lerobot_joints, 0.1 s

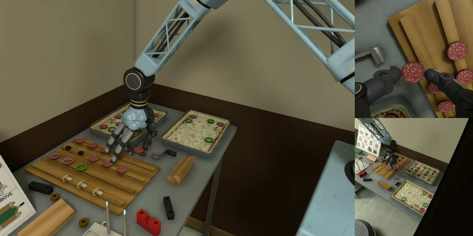R joints 13 51 17 97 -23 34 -58, 758 -9 954, 1 0 -100, 26 96 1, 36, tips 0 -32 176, 30 112 166, 0 27 178, -30 112 167. Torso joints 667. Camera 175 573 1515, 51 -72 -46, -79 -61 8
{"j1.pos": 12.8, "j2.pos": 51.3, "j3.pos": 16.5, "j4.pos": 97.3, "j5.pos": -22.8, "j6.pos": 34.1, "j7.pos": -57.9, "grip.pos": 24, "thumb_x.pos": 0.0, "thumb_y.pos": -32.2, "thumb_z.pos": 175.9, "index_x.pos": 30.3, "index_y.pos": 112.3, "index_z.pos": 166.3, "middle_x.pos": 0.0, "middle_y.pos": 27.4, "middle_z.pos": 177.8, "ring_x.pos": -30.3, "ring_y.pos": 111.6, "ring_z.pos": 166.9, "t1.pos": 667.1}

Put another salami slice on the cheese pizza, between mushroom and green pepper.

{"j1.pos": 18.4, "j2.pos": 48.7, "j3.pos": 17.6, "j4.pos": 100.1, "j5.pos": -22.9, "j6.pos": 34.2, "j7.pos": -62.5, "grip.pos": 14, "thumb_x.pos": 0.0, "thumb_y.pos": -30.6, "thumb_z.pos": 175.7, "index_x.pos": 30.3, "index_y.pos": 112.4, "index_z.pos": 166.2, "middle_x.pos": 0.0, "middle_y.pos": 23.4, "middle_z.pos": 176.8, "ring_x.pos": -30.3, "ring_y.pos": 111.2, "ring_z.pos": 167.2, "t1.pos": 667.0}
